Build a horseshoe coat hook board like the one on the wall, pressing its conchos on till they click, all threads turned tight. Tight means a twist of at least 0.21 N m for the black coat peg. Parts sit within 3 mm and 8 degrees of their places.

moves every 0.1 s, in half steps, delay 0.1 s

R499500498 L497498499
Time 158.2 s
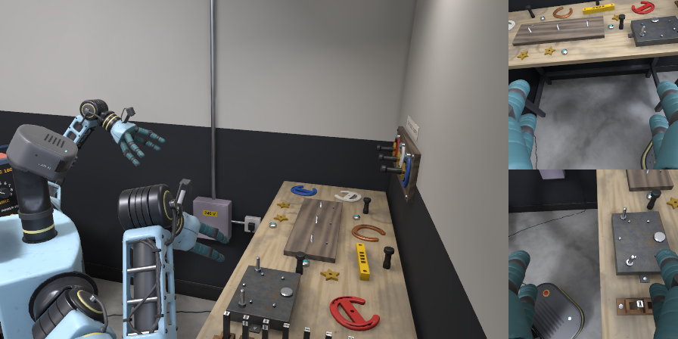C518 R476598418515566574597505476112t519434631i519566631m481566631r481434631e474624334 L419584540581556486475512404111t519566631i519434631m481434631r481566631e329614543

R499498498
R499492498e500492500 L499492498e500492500
R497484499e500484500 L499484498e500484500
R497474499e501476502 L499474498e500474500
R497466499e501466502 L497464499e500466500
R499456498e501458502 L497456499e500456500
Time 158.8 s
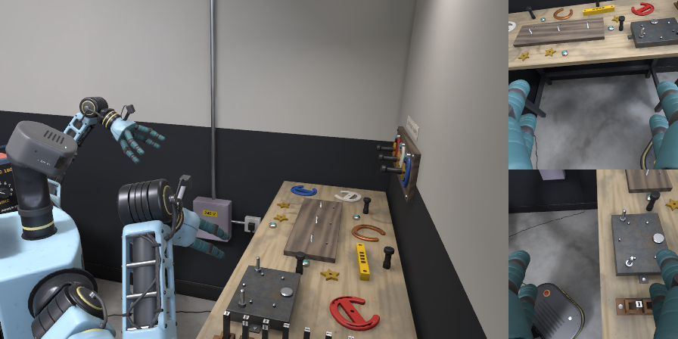C518 R476595418515566574597505476112t519434631i519566631m481566631r481434631e473622334 L420581540581556486475512404111t519566631i519434631m481434631r481566631e329612543

R499446498e499448498 L497446499e500448500
R499438498e496438496 L498438496e503442501
R497430499e490426489 L498430496e508438503
R497434499e492430493 L499434498e505440502
R497440499e496438496 L499440498e503442501
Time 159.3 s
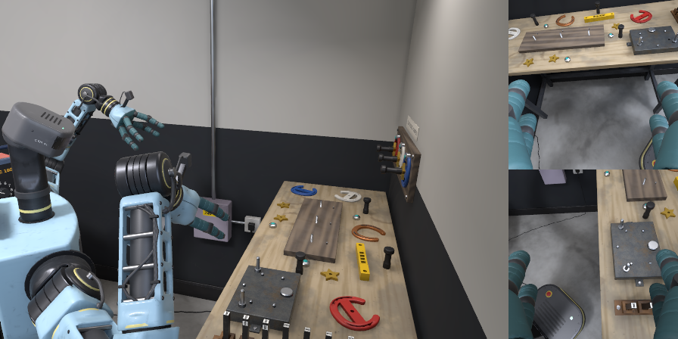C518 R476582418515566574597505476112t519434631i519566631m481566631r481434631e472608333 L419568540581556486475512404111t519566631i519434631m481434631r481566631e330599543

R499444498e500446500 L499444498e500446500
R499444498e499446498 L497444499e500446500
R499446498e500448500 L497446499e500448500
R497448499e500450500 L497448499e500448500
R497448499e501452502 L499448498e498450501
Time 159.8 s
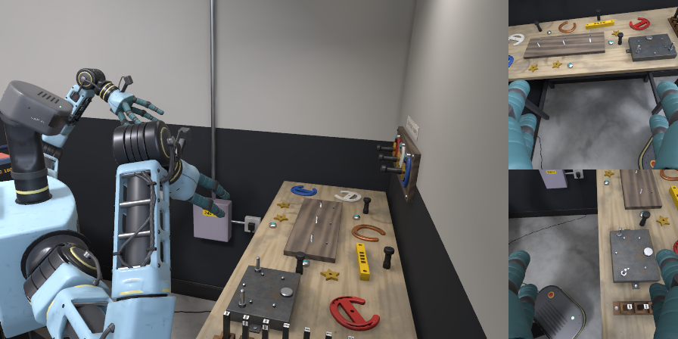C518 R476573418515566574597505476112t519434631i519566631m481566631r481434631e472599333 L419559540581556486475512404111t519566631i519434631m481434631r481566631e331591543

R497442499e499442498 L499442498e500444500
R496440497e501444502 L498442496e500442500
R498438496e499440498 L496438497e500442500
R498442496e500444500 L496442497e500444500
R499444498e499444498 L497442499e500444500
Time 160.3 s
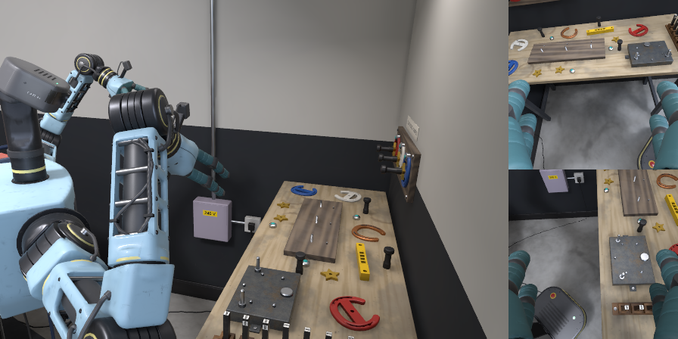C518 R476561418515566574597505476112t519434631i519566631m481566631r481434631e472588333 L419548540581556486475512404111t519566631i519434631m481434631r481566631e331580543

R497446499e501446502 L499444498e500444500
R497444499e503446501 L499444498e497444499
R497442499e501444502 L497442499e499442498
R499446498e501448502 L497446499e497446499
R499446498e501448502 L496446497e500448500
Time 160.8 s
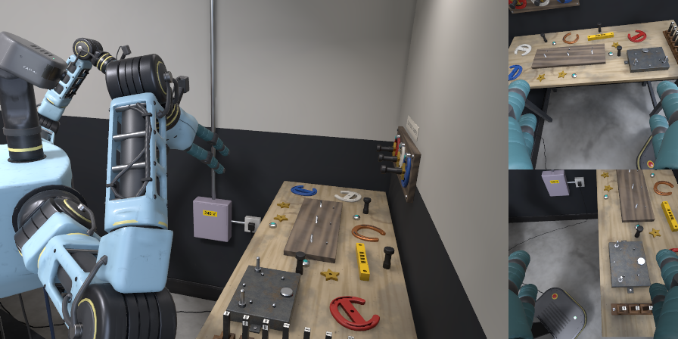C518 R476550418515566574597505476112t519434631i519566631m481566631r481434631e472577333 L420536541581556486475512404111t519566631i519434631m481434631r481566631e331569543

R499448498e500448500 L496448497e500450500
R497446499e499448498 L498446496e501450502
R496444497e497444499 L499444498e501446502
R496442497e500442500 L499442498e500442500
R496440497e501442502 L497440499e497440499
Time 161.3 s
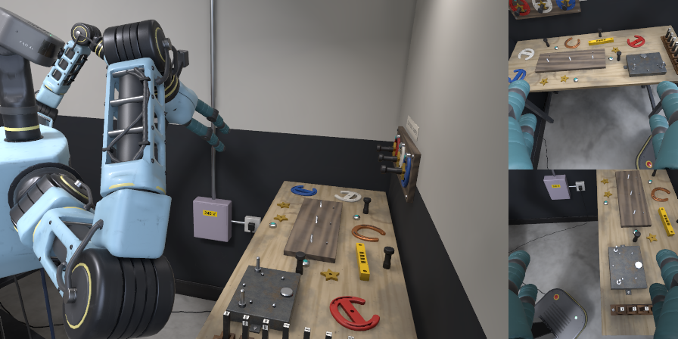C518 R476539418515566574597505476112t519434631i519566631m481566631r481434631e472564333 L420525540581556486475512404111t519566631i519434631m481434631r481566631e331556544

R497438499e500440500 L496436497e500438500
R497440499e501440502 L496438497e500440500
R499442498e501444502 L496442497e499442498
R499444498e501448502 L499446498e499446498
R498450496e500452500 L499450498e500450500
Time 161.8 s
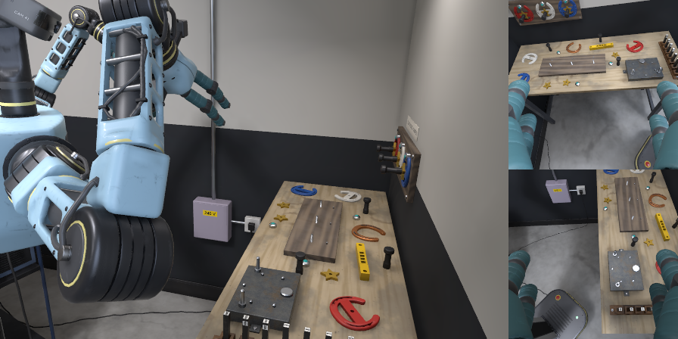C518 R476528418515566574597505476112t519434631i519566631m481566631r481434631e472555333 L419514540581556486475512404111t519566631i519434631m481434631r481566631e331546543

R496452497e500454500 L499452498e500454500
R496452497e499452498 L497452499e500454500
R497452499e500452500 L496450497e500454500
R497452499e500454500 L496452497e500454500
R499454498e500456500 L496454497e500454500
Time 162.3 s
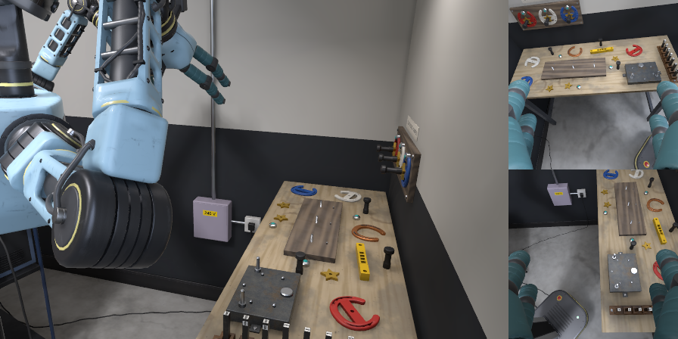C518 R476519418515566574597505476112t519434631i519566631m481566631r481434631e472545333 L420505540581556486475512404111t519566631i519434631m481434631r481566631e331537543

R498454496e500456500 L497454499e500456500
R498456496e501460502 L497456499e497456499
R496462497e508468507 L497462499e492458497
R497470499e512478510 L498470496e489466496
R497482499 L498480496
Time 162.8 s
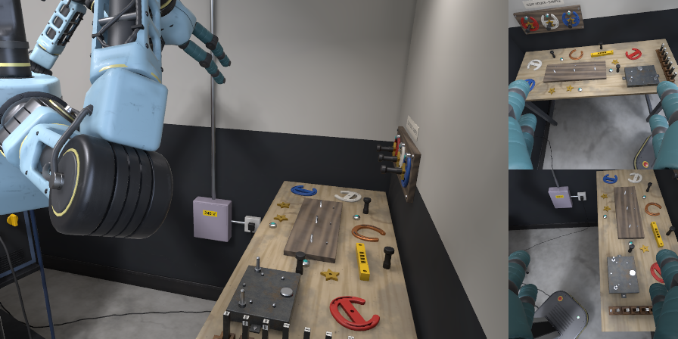C518 R476510418515566574597505476112t519434631i519566631m481566631r481434631e472537333 L420496541581556486475512404111t519566631i519434631m481434631r481566631e330528543

hold
hold
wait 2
L496498497
hold
hold
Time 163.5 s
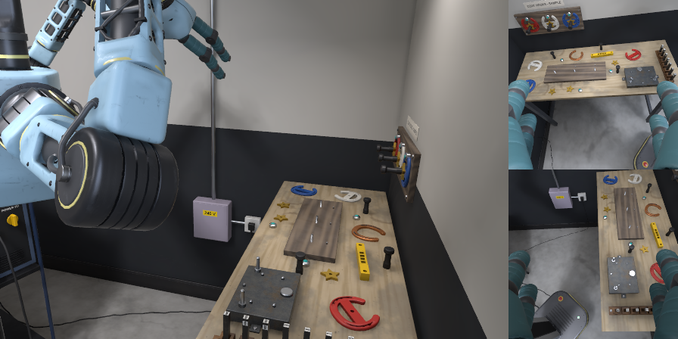C518 R476509418515566574597505476112t519434631i519566631m481566631r481434631e474536334 L419495540581556486475512404111t519566631i519434631m481434631r481566631e329525543

hold
hold
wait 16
Le504502504
Le509506509
Le518514513
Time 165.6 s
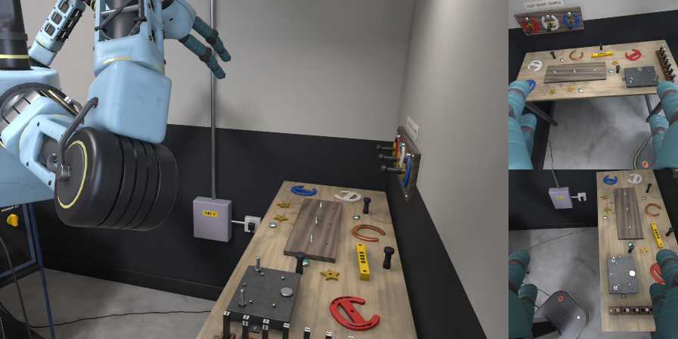C518 R476509418515566574597505476112t519434631i519566631m481566631r481434631e474535334 L420495540581556486475512404111t519566631i519434631m481434631r481566631e330525543

Le522516513
Le526520516
Le533524517
Le544526520
R497502499501498497500t500509500i500491500m500491500r500509500 L500498496496500497500t500490500i500510500m500510500r500490500e549532522
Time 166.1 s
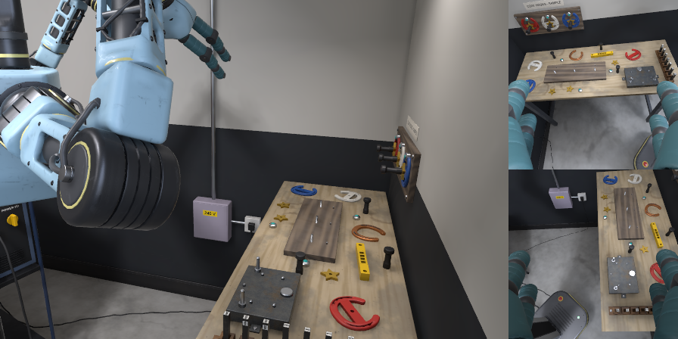C518 R476509418515566574597505476112t519434631i519566631m481566631r481434631e474536335 L420495540581557486475512404111t519566631i519434631m481434631r481566631e334528545

R502508504502494490500t500512500i500488500m500488500r500512500 L506496486490502494500t500488500i500512500m500512500r500488500e534528514
R509518513503486479500t500511500i500489500m500489500r500511500 L516492470479504486500t500489500i500511500m500511500r500489500e512526505
R517530529504474460500t500511499i500490499m500490499r500510499 L526484444461508475500t500489500i500511500m500511500r500489500
R536540549509462442500t500511499i500489499m500489499r500511499 L534472420440512465500t500489499i500511500m500511500r500489500
R566542570512454427500t500511493i500489496m500489496r500511496 L534458402421516459500t500489494i500511496m500511496r500489496e513566500
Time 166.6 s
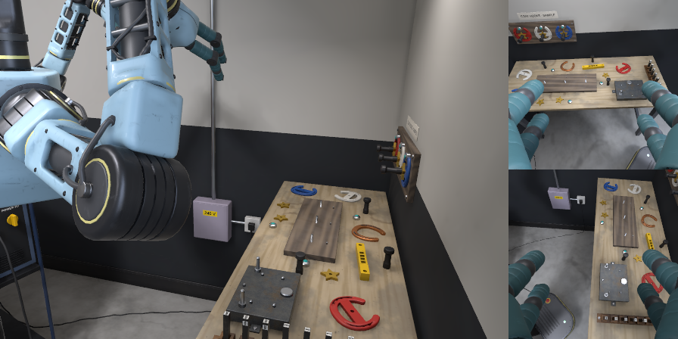C518 R478512421517562576599492485085t519450631i519552631m481552631r481448631e476540337 L423493535585547477473501404085t519550631i519448631m481448631r481552631e339533547

R595554582513454419500t500514486i500488489m500488489r500512489 L527448399405520458500t500488487i500511490m500511490r500489490e539590503
R611578583508462422500t500516483i500482482m500482482r500518482 L514440408393524462500t500484483i500515484m500515484r500485484e561604501
R610608572500472433500t500513486i500485484m500485484r500515484 L501436421389528466500t500487486i500515484m500515484r500485484e556606492
R593634556488482445500t500505494i500489488m500489488r500511488 L487436439387532472500i500512487m500512487r500488487
R573652539479488454500t500503497i500496495m500496495r500504495 L478436455387534476500t500495498i500509497m500509497r500491497
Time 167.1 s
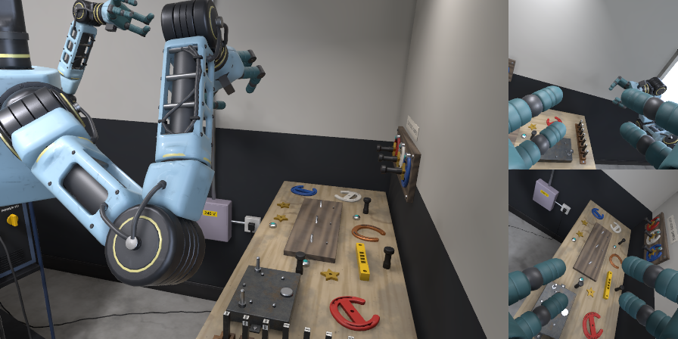C518 R497526436521549585584447510041t519472613i519529615m481529615r481471615e478561348 L428482516586500450456452424043t519529613i519469616m481469616r481531616e344548547

R556666526470490463500i500499499m500499499r500501499 L471440474385536482500t500499499i500501498m500501498r500499498
R541676515464490469500t500510494i500487494m500487494r500513494 L472446494385538486500t500494497i500509496m500509496r500491496
R527682504457488472500t500503499i500495498m500495498r500505498 L474454515387540490500t500485490i500523484m500523484r500477484
R513684494453486472500t500498501i500501500m500501500r500498500 L477462534388540491500t500499499i500501499m500501499r500499499e495560467
R498684483446482473500 L480472553387540494500t500506502i500492502m500492502r500508502e483552466
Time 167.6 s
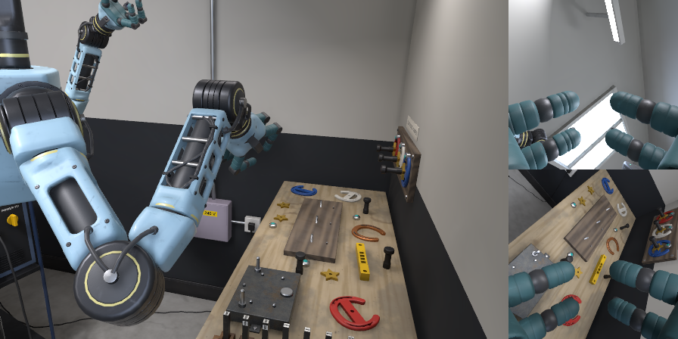C518 R508559441527560575568432529026t519478609i519520609m481520609r481480609e467574347 L423470514571450451438422489014t519517607i519486606m481486606r481514606e350565542

R486680471442476473500t500497501i500505501m500505501r500495501 L486484570387540494500e475542468
R475676459436470472500 L494496590388540496500
R469670446431464470500 L506510609388538496500
R461660432425456466500 L515528622387536499500
R460646424420450466500 L523548630387534499500
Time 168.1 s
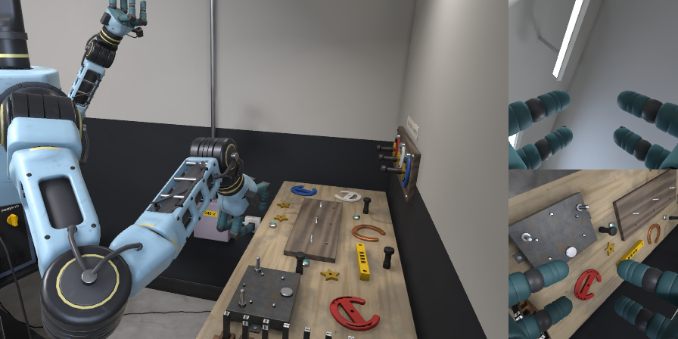C518 R505595434530580551545441567036t519474611i519526611m481526611r481474611e460573339 L422467531560422484443444560035t519526610i519474611m481474611r481526611e346573536

R469626421422448470500 L529570629386534499500
R481602431431454474500 L533590627385532498500
R494574447446464482500 L538612620387528499500
R500550464463476489500 L540628610389524498500
L540642596392522499500
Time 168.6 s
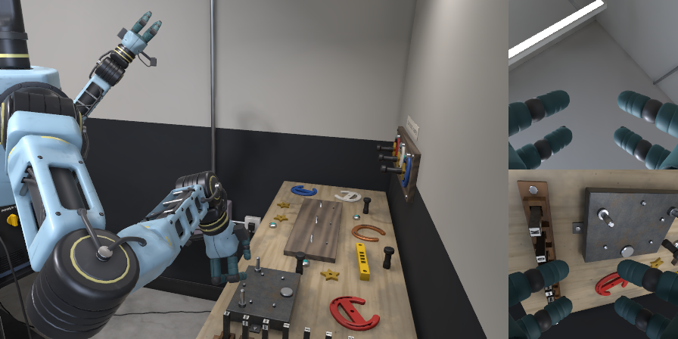C518 R500618420535591521511474596036t519474611i519526611m481526611r481474611e462565335 L428483557561427531462507592036t519526611i519474611m481474611r481526611e342577532

R502512490490494498500 L537652582394520499500
L534660568400516501500
R499500498 L531666552403512502500
L526672538405508503500e501530462
L522674525408506504500
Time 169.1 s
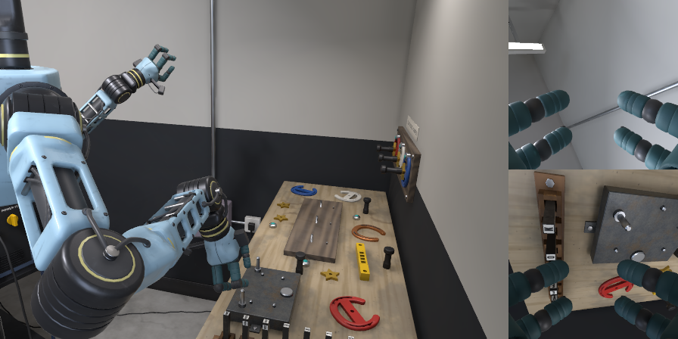C518 R501620419535592516506480598036t519474611i519526611m481526611r481474611e463566336 L435514573566461564472566569036t519526611i519474611m481474611r481526611e342585524

L517676512409504506500
L511676499411500505500
L506676486413496506500
L500676473415494509500
L492672462416492511500
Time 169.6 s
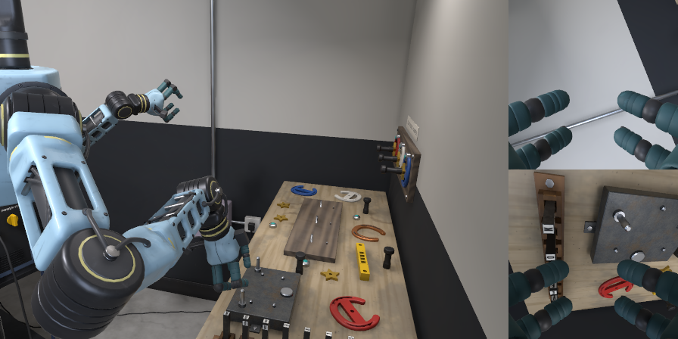C518 R501620419535592516507480598036t519474611i519526611m481526611r481474611e463566336 L438551575567506574471594519036t519526611i519474611m481474611r481526611e342591514

L484668450417490513500e503524447
L476664438420486514500e500522446
L468658427421484517500e501520444
L460652417423482521500e494514452
L454646409424480523500e493510454
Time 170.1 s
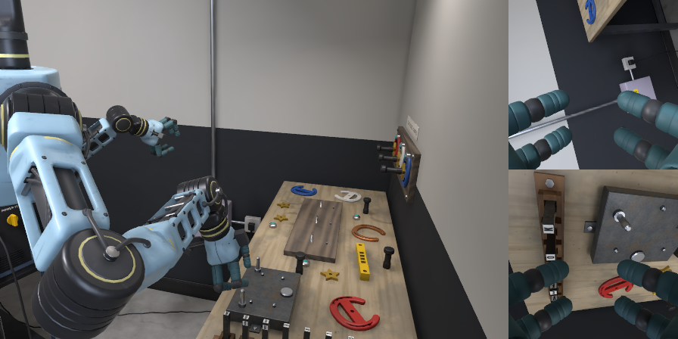C518 R501620419535592516507480598036t519474611i519526611m481526611r481474611e463566336 L434585564559550564464587465036t519526611i519474611m481474611r481526611e342596503

L448640405426478526500
L443632405429476529500
L443618410435476531500
L448598423446478530500
L459570440459482525500
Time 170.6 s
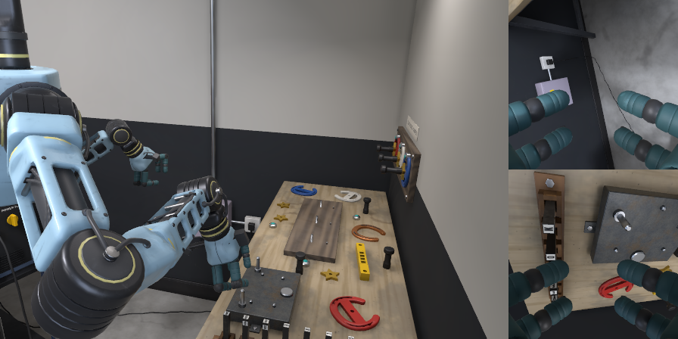C518 R501620419535592516507480598036t519474611i519526611m481526611r481474611e463566336 L424612545539584538461553425036t519526611i519474611m481474611r481526611e341599492

L471546461473488518500
L482524478485494510500
hold
L496504496496498502500
L497500499
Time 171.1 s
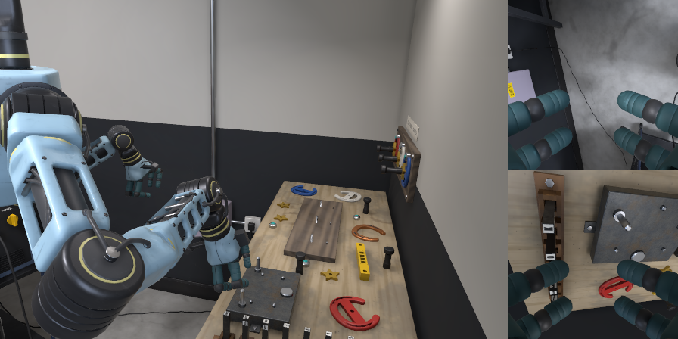C518 R501620419535592516507480598036t519474611i519526611m481526611r481474611e463566336 L419620539528592527462537415036t519526611i519474611m481474611r481526611e342599489

hold
hold
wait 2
R495498498 L496498500
hold
hold
